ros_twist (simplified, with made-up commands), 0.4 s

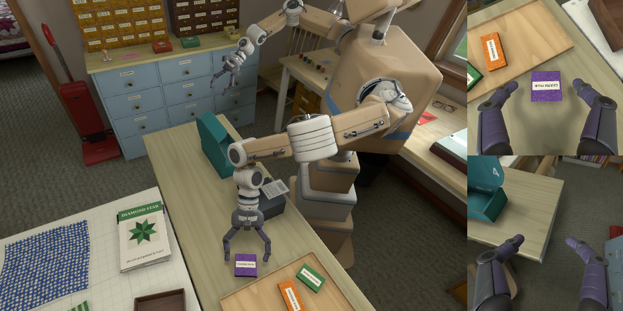R 588 -175 143, 48 56 -67, 76 -65 0, 70, tips 0 -43 146, 0 43 147. L 361 585 53, -7 61 -79, 99 12 0, 93, tips 0 55 147, 0 -54 147. Base. Camera 353 914 781, 10 -71 -70, -99 -15 0

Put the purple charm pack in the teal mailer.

right_twist: {linear: {x: -0.001, y: 0.000, z: 0.001}, angular: {x: 0.00, y: 0.00, z: 0.00}}
right_gripper: {position: 0.070}
right_thumb: {thumb_x: 0.000, thumb_y: 0.000, thumb_z: 0.000}
right_index: {index_x: 0.000, index_y: 0.000, index_z: 0.000}
left_twist: {linear: {x: 0.001, y: 0.003, z: -0.003}, angular: {x: 0.01, y: 0.01, z: 0.01}}
left_gripper: {position: 0.094}
left_thumb: {thumb_x: 0.000, thumb_y: 0.000, thumb_z: 0.000}
left_index: {index_x: 0.000, index_y: 0.000, index_z: 0.000}
cmd_vel: {linear: {x: 0.000, y: 0.000}, angular: {z: 0.000}}
